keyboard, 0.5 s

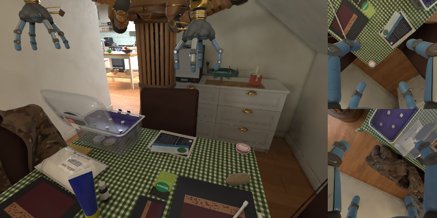R -584 50 851, 3 100 -7, -50 -4 -87, 195, tips 0 -110 179, 109 0 179, 0 109 179, -109 0 179. L 144 131 724, 1 100 -10, -94 5 34, 149, tips 0 88 179, 81 0 179, 0 -81 179, -81 0 179. Camera 572, -1 42 91, 100 1 0

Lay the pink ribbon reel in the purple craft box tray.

L> d77 f70 w6 k4 q1 l3 x37 thumb 0 -14 0 index -18 0 0 middle 0 18 0 ring 18 0 0
